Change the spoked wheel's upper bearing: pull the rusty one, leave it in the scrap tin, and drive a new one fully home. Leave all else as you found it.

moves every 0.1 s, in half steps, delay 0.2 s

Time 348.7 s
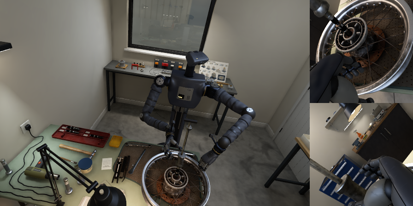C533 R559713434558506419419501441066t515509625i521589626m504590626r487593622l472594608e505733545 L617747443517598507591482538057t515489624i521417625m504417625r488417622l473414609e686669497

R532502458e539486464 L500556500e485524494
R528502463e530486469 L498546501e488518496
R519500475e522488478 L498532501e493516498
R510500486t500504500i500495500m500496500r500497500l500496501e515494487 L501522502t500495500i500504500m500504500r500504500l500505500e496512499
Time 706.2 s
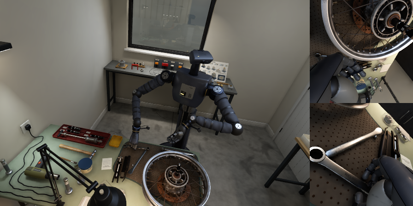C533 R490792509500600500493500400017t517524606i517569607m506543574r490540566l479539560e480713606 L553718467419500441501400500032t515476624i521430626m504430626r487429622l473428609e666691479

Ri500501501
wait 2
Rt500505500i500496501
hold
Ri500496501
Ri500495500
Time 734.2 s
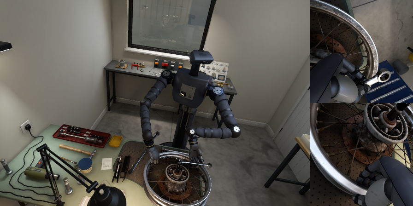C533 R527771463489599510571515431022t513527624i519562625m503567626r487568622l471560610e502702550 L606735434529508405496401490000t518463624i521448626m504450625r489450621l473449609e664698482

R511488509t511542480i499481492l500498500 L470504550503484501500
R511486509t510541481i498482493l499499500 L468504551501484502500e450508495
R511486507t510540482m500485494 L468502549501484502500e450480483
R507490508t509539482 L471500541500486500500e450462477
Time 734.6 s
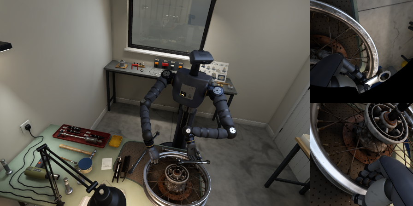C533 R527771463489599511571515431023t514527624i522562626m504567626r488568622l472559609e502702550 L604735439541509409497401489000t519463624i521448626m504449625r489450621l473449609e657701482

R505496509 L473496534500488500500e455458477
Rt508536483m501485493l501498500 L476496529501490502500e463468483
R502502512t508537483i501480492m502484493r500494498 L480496523501494502500e472482490
L485494518498498501500e482492496
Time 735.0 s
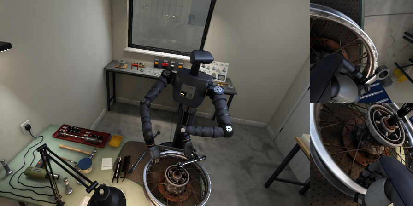C533 R528769463489599510571515431019t516530623i519562625m503566626r488566622l471559609e502701549 L601736445552509415498401488000t519462624i521447626m504448625r488449621l473449609e649694478

Rt507537482i500479491m501483492l502498499 L488494515498500501500i497529484m501513492r500506497l500501500
hold
hold
Rt506538480i501478491l500498499 L490496514
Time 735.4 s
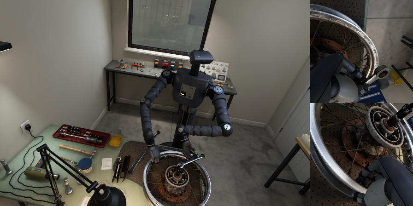C533 R528768462489599510571515431018t518531623i520562625m504566626r487565621l472559609e502701549 L600736447555509417499401488000t519461624i521447626m505448625r488449621l473449609e646692476

Rt506539480i502477491m502483492 Lm497514491r501507497l500502499
Rt506540479 L488496515498498501500e487494498
Rm502482492 L483496518498494501500e477486495
Rt505539480l500498500 L480494521499492503500e468478492
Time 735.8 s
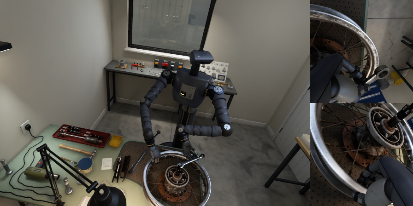C533 R528768463489599509571514431018t517531623i519562625m504566626r487565621l472558608e502701549 L600736447556509417499401488000t519462624i521447626m506448625r487449621l473450609e646692476

L477494525499490503500m501513492r502508496l501500500e461474492
L473494526498486501500e454474494
Rt504538481i499478491m500483492 L471494527498484501500e453478497
L470494525499482503500e453478499
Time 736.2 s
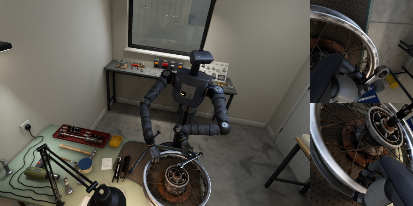C533 R528768463489599509571514431018t518531623i521562625m505565626r488565621l473558609e501701549 L598736450562509422500401488000t519462624i521447626m503448625r487450622l473450608e640687475

L470496525499482503500e454480501
L470496523498484501500e454482502
L471494520498484501500e457486504
Rt503537482l500499500 L470494518499482503500e458488506
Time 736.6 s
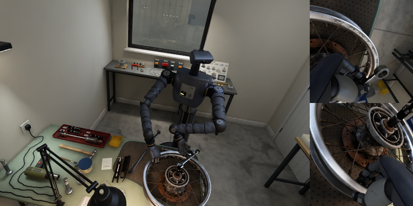C533 R528768463489599509571514431018t517531623i520562625m504565626r487565621l473558609e502701549 L594736455573509432501401488000t519462624i521447626m503449625r487450622l473450608e631683474

L472496516499482503500e460490507
L471496514498484501500e456490508
L471496514498484501500e459490509
L470496512496482501500e461492511
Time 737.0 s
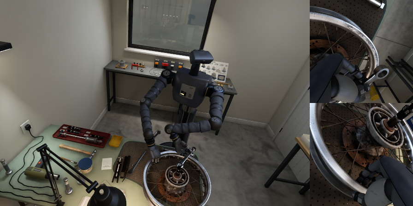C533 R529768463489599509571514431018t517531623i520562625m504565626r487565621l473559609e502701549 L589736458582510443503401488000t519462624i521447626m503449625r487450622l473450608e622680476

L473496509496484501500e463494510
L477496508498486501500e472494509
L483496506498490501500e477494508
L489498504498494501500e485492505
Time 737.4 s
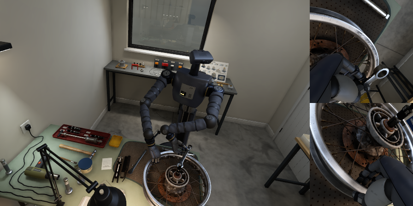C533 R529768463490599509571514431017t517532623i520563625m504565626r487565621l473559609e502701549 L585736461589509454504401488000t519462624i521447626m503449625r487449622l473450608e614679478

L492498503e488490502
Rt502537482m500482491r501495499l499498499 Le492494501
hold
hold
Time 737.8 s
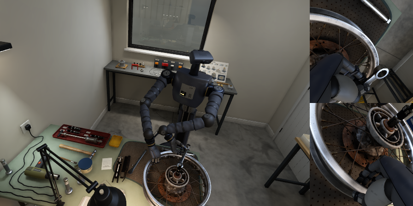C533 R529768463490599509571514431017t517532623i520563625m504565626r487565621l473559609e502701549 L583736462591509459505401488000t519462624i521447626m503449625r487449622l473450608e611677479

hold
L499498498
L502498499498504501500t504456471m502512493r502509495e503488497
L504498501498506501500e501482496
L506498504498506501500e503482495
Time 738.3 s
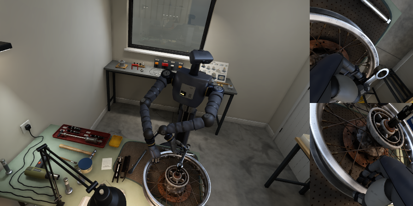C533 R529768463490599509571514431017t516532623i519562625m504565626r488565621l472558609e501701550 L583736462591509459505401488000t518462624i521447626m503449625r487449622l473450608e611677479

L506500513498506501500e501486496
L506498519e505486496
L506498523e499488498
Rt500529488i501483494m501486494r500497500l500499500 L506498523500502500500e497486499
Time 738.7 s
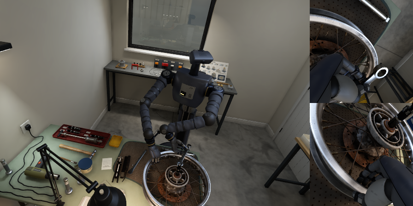C533 R529768464490599510571514431017t516531623i519562625m504565626r488564621l472558609e501701550 L584735463589509455505401489000t518461624i521447626m501449625r487451621l473451608e611674478

Rt500510497i501494498m500495498r500499500 L505492522500508500500t503456471i497530483r501506497e503480497
Rt500499500i500501500m500501500r500501500l500501500 L506482519500514500500e503472495
Rt500498500i499502500m500502500r500502500l500502500e504492492 L511468513498526501500e508452493
Rt500498500i499504500m500504500r500504500l500503500 L511458509498536501500e518446490
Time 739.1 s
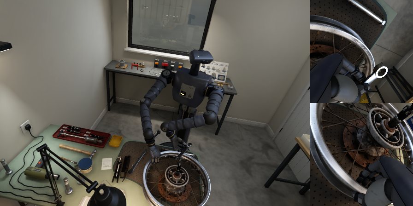C533 R529768464490599510571514431018t516531623i520563625m504565626r488565621l472558609e501701550 L585735468587509452504401489000t519461624i521447626m502450624r488452620l473451608e612670477

Rt500497500i500504500m500505500r500505500l499505500 L509454503500544500500e519446494
Rt499488501i501513500m500513500r500512500l497519501e501502497 L507458502500548500500e528462491
Rt499483501i502520500m500518499r500514500l499519501 L500464500500550500500e529468492
Ri502519499m500512499r500512500l499518500 L495474497501552502500e522468497
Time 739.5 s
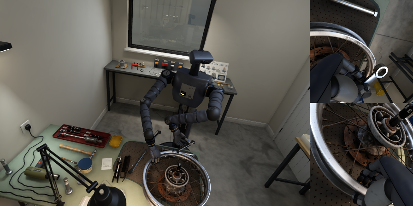C533 R529768464488599512570517431025t516528623i519567625m504569626r488568621l472561609e501701549 L587727469572509431502401488000t519461624i521447626m502450624r487452620l473451608e615659476

Ri501508500m500505500l502510499 L493482498500552500500i497531482e522472497
Ri500499500m500499500 L492482496498552501500
L492484494498552501500
Ri500497500l501501500 L494486494500550500500
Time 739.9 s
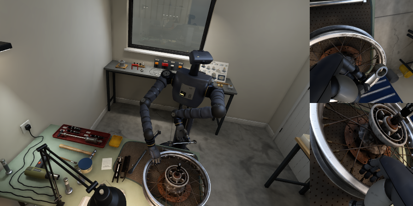C533 R528769464488598512570518431059t515512624i521587625m504584625r488583621l471583609e501700549 L585720468539510409497401488000t519461624i521447626m502450624r487452620l473451608e621652474

R500490500 L494486494500546500500
R500480500 L494488496501538502500
R497464503500502500500 L495492497501526502500
R494448508500506500500 L497494499500516500500
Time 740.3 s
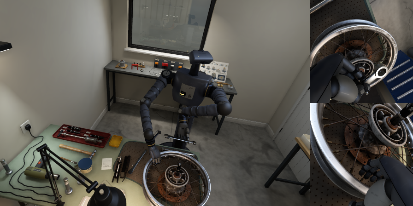C533 R528768464488598513570518431057t515511624i521583625m504583625r488583621l472586609e501700549 L582717466502509400493401491000t519461624i521447626m502450624r487452620l473451608e629646474

R486436515498514501500 L497496499500508500500
R477432527497524499500
R468432536499536498500 Lt501456471i497532482m503511494
R462436544499544498500 L501500502500500500500
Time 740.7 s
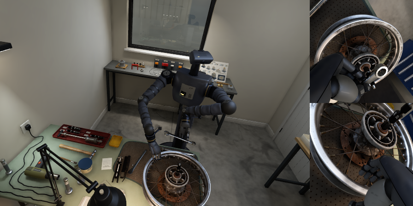C533 R527758466488598512566517427057t515511624i521583625m504583625r488583621l473586609e495697552 L581716466487509401492401492000t519461624i521447626m502450624r487452620l473451608e634644473

R460440551497548499500e440472560
R460438551497552499500
R464436550497554499500 L500498500
R470438550497556499500
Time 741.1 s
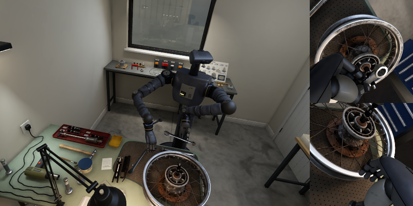C533 R520745474492599513545515412057t515511624i521583625m504583625r488583621l473586609e481691564 L581716466487509401491401492000t519461624i521446626m502450624r487452620l473451608e633644473

R480436549496560499500
R488434546494564502500
R494434544492566503500
R496434546492568503500
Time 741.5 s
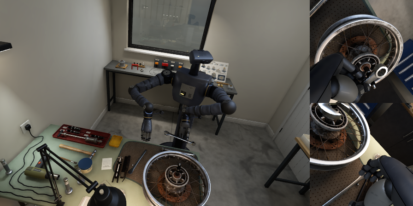C533 R512729486499599511498511401057t515511624i521583625m504583625r488583621l473586609e473687575 L581716466487509401491401492000t519461624i521446626m502450624r487452620l473451608e633644473

R496434546495568504500
R497434543495564504500e503474476
R500442538495558504500e502468474 Li497533481m503512493r501504498
R498452532497548503500e501456477
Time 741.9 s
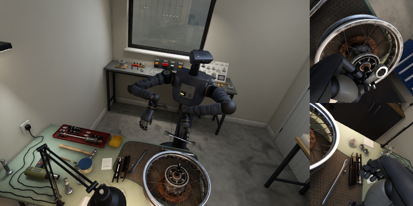C533 R511716495501600505455505411057t515511624i521583625m504583625r488583621l473586609e472683576 L581716466487509401491401492000t519461624i521446626m502450624r487452620l473451608e633644473

R499466523498534501500e501460483 Lt501456471m502511494
R501478515500522500500e502474487 Lm498509495
Re503486491
R501498502
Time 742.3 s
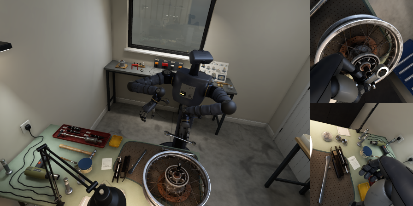C533 R510704503500600500422500438057t515511624i521583625m504583625r488583621l473586609e471675572 L581716466487509401492401492000t519461624i521447626m508449625r487452620l473451608e634644473

R500500500500500500500 Lm500511494
hold
hold
Rt500497501i500503501m500495499r500499500
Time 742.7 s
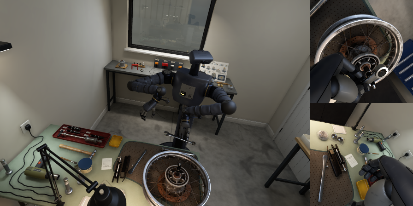C533 R510702504500600500419500441057t515511624i521583625m504583625r488583621l473586609e472673571 L581716466487509401491401492000t518461624i521447626m504449625r487451620l473451608e633644473

Rt500490501i498511501m500482490r500485495l501492501
Rt500483500i496518500m501464469r501463478l504471494
Rt500481498i495518498m502469460r502461459l507454472
Rt500486498m502481461r503474452l505463457
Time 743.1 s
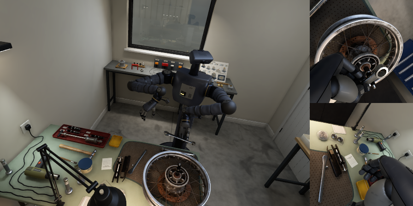C533 R510702504500600500419500441060t515507625i521587626m504576623r488580620l473584609e472673571 L581716466487509401491401492000t518461624i521447626m503449625r487451620l473451608e633644473

Rl503483459
Rl500498479
Rr500500496l500501491
Rt500504501i500496501l500501496 L498500501
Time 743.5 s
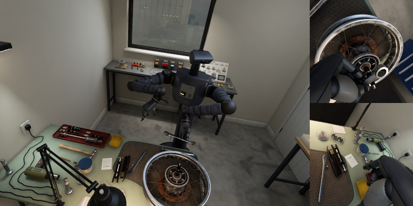C533 R510702504500600500419500441071t515488623i516605624m506544577r490540570l479538569e472673571 L581716466487509401491401492000t518461624i521447626m503449625r487451620l473451608e633644473

R501502502t500512501i500488501 L491500503501506502500
Rt500516500i499488501e497488503 L479502507501512502500
R500504500t499513497i499491499 L463504510500518500500
R500504500t500511492i500490490e498484501 L446506514500526500500
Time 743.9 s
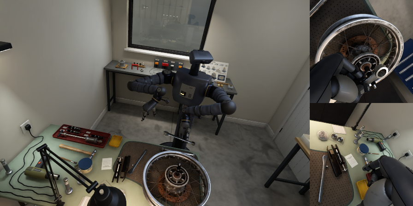C533 R510703504500600500419500441064t515492624i516599626m506544575r490540567l478539560e472673571 L580716466486510402492401492000t518461624i521447626m503449625r487451620l473451608e633644473

R500504500t500512484i500488485e498484501 L426508518500536500500
R500502500t501510486i501489484e500486500 L416508519501542502500
R503502497t501511490i501491490e499484498 L411508519501546502500
R506504494t500503498i500499500m500500499r500500499e502482493 L410510519500546500500
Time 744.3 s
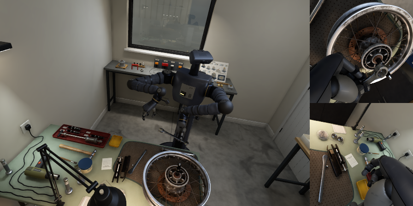C533 R510703504500600500419500441038t516510617i515582617m506544575r490540567l478539560e471670571 L567718469467509406490401494000t518461624i521447626m503449625r487451620l473451608e628644474

R512504485t501513496i502490497m500500497r500500497l501500498e506480485 L410510519500546500500
R518506477t500502499i501496498m500500499r500500499l501500500e511476477 L411510519501544502500
R522508472t501511496i503487493m500500498r500501498l501500498e517474469 L423508515501540502500
R525510468t500497501i500502501m500500502r500500501l500500501e518476467 L437508513500532500500
